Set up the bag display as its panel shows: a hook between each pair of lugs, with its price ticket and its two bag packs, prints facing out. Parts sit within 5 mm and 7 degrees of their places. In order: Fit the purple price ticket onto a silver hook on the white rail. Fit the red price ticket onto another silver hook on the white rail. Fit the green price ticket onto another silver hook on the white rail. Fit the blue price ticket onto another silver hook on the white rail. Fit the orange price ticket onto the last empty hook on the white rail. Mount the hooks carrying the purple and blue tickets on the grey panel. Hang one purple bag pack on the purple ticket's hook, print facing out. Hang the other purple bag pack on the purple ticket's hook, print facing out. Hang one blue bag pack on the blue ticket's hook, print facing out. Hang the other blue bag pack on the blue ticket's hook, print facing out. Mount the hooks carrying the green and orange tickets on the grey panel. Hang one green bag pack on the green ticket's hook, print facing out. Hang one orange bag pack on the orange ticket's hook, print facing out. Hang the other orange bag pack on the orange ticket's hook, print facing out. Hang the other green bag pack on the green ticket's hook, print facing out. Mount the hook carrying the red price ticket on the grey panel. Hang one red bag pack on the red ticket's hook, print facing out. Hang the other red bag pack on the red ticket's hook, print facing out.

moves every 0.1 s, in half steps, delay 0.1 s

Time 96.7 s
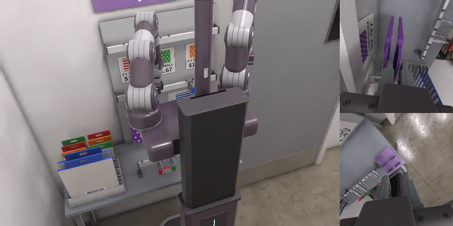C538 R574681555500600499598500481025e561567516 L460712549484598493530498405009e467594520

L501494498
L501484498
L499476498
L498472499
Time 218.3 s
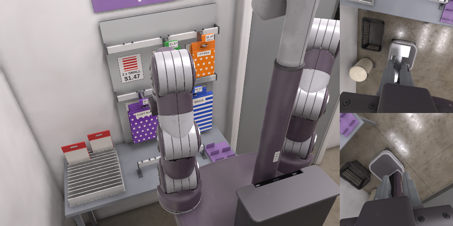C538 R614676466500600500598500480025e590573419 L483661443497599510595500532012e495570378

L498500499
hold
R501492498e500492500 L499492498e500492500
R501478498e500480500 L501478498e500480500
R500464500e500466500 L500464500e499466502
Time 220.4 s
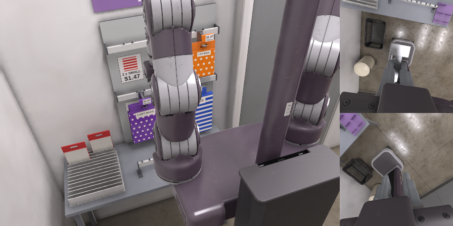C538 R614643466500600500598500480025e590540420 L483629443497599510595500532012e495536378

L499496498
hold
B502500500
B509501500
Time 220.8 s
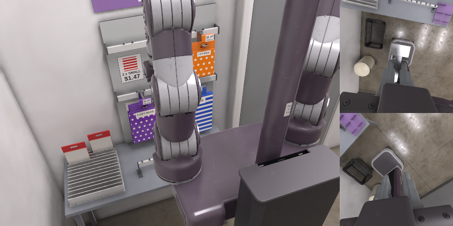C538 R614643466500600500598500480025e590540420 L483628443497599510595500532012e495537378

B519501500
B529502500
B538502500
B546503500
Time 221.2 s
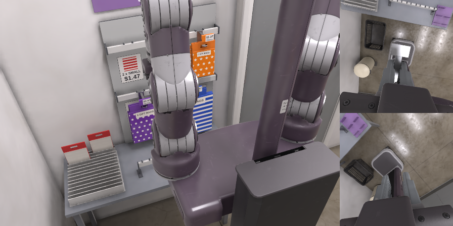C538 R611642473500600501598500480025e586540430 L480628450497599511595500532012e491537389

B553503500
B559503500
B563503500
B566504500
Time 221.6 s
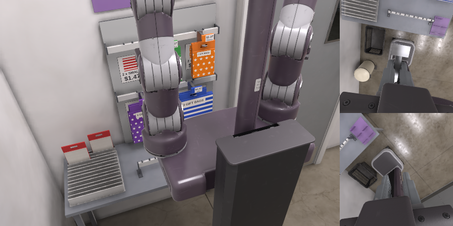C538 R602643496500600500598500480025e577540452 L471628473497599510595500532012e482537411

B567504500
B567504500
B566504500
B562503499
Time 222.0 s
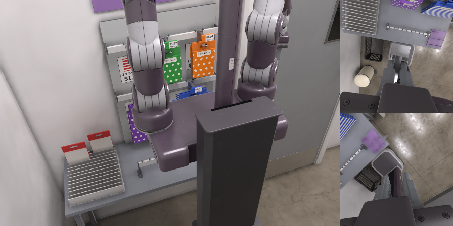C538 R593643519500600500598500480025e569540472 L462628496497599510595500532012e474537431

B557503499
B552503500
B545503500
B537502500
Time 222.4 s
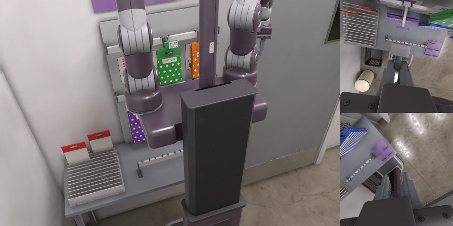C538 R583643545500600500598500480025e558540499 L452629522497599510595500532012e463537458

B527501500
B517501500
B508501500
hold
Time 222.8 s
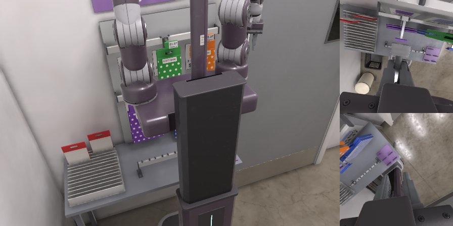C538 R579643554500600500598500480025e556540506 L448629531497599510595500532012e461537465

hold
hold
hold
hold
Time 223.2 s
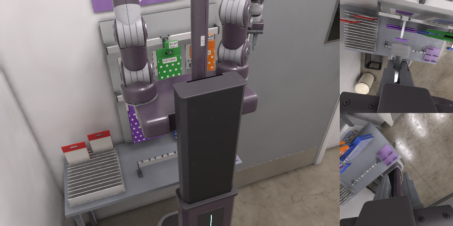C538 R579643553500600500598500480025e555540507 L449628530497599510595500532012e460537466

L494496513502500501500
L491492522504500501500
L484486539508500502500
L479484550512500503500
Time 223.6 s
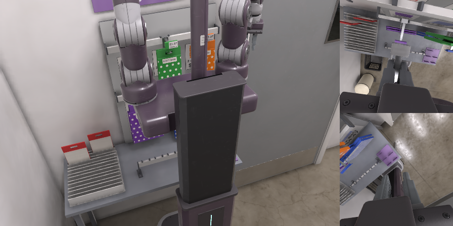C538 R579643554500600500598500480025e555540507 L448628533497599511595500532012e460537467

L482486547512498503500e495496524
L486490533508498502500e497496516
L493494517e498498508
Le500500500
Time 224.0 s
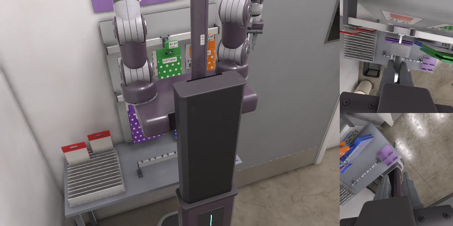C538 R579643554500600500598500480025e556539507 L444625543495598518595499532012e459536472

hold
hold
hold
L496498507
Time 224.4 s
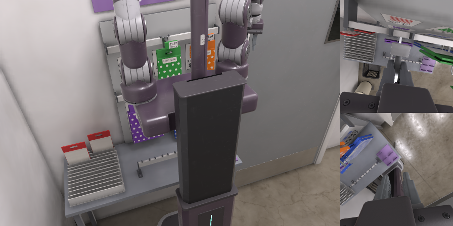C538 R579643554500600500598500480025e556539507 L444625543495598518595499532012e459536473

L492500519502502501500
L490502526
L490504526
L492508519
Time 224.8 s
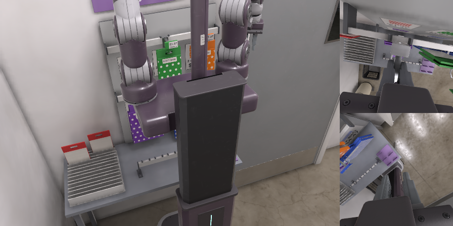C538 R579643554500600500598500480025e556539507 L443626547495598519595499532012e458537477

L495510511
L497512503
L498514499
L499518498
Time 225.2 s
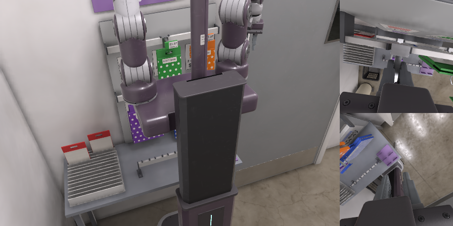C538 R579643554500600500598500480025e556539507 L442628550494598519595499532012e457537480

L499522498
L499520498
L501516498
L501510498
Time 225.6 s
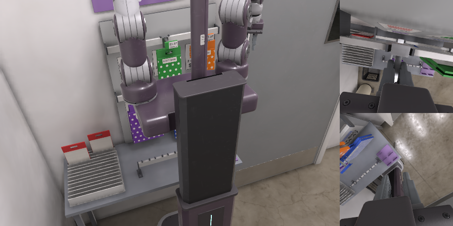C538 R579643554500600500598500480025e556539507 L442633550494598519595499532012e457538482

hold
hold
L499498498500500500514
hold
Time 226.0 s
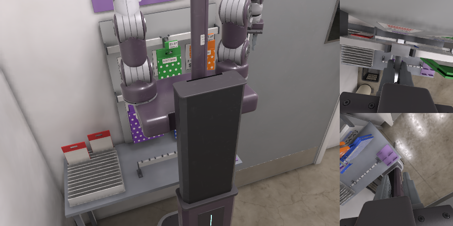C538 R579643554500600500598500480025e556539507 L442634550494598519595499532013e457538482

hold
hold
L501498498
L502486494
L503472490504500501500
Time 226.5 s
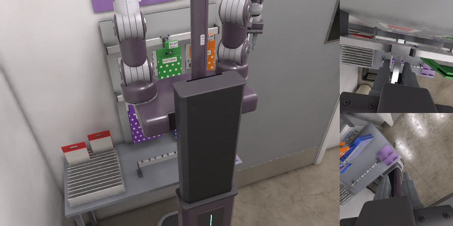C538 R579643554500600500598500480025e556539507 L442634549494598519595499532026e457538482

L505454483508500502500
L507442477510500503500
L510450465507500504500
L515468455505500504500
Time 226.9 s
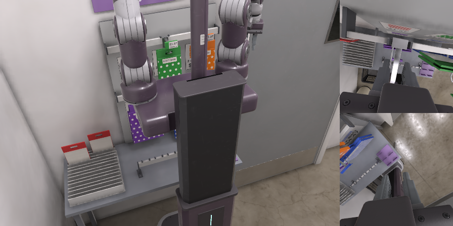C538 R579643554500600500598500480025e556539507 L443624546493597525595499532026e460536470

Re500502500 L520484439504500501500e515492427
L523492428504500501500
L520500425500502500500
L512510431496504499500
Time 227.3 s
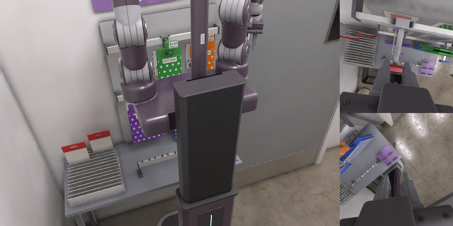C538 R579643554500600500598500480025e556539507 L447621535491596528595500532026e462535457

L494526448490506497500
L475544465485512495500
L455564476478518496500
L439580482476522495500
